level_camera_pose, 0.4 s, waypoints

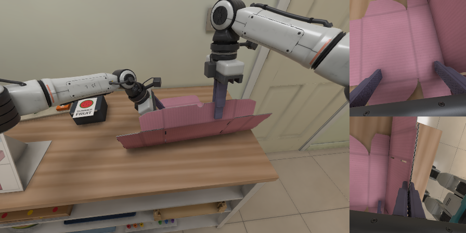R 133 336 351, 5 97 -24, 18 -24 -95, 3. L -31 486 455, 50 86 9, 18 0 -98, 128. Base. Head 6 45. Camera 505, 0 70 71, 100 0 0
R533584338505597476518476405003 L492621364550586509518500402128 B500500500 E500500

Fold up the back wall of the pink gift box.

R536592324505597475518474405000 L492623364549587509518500402128
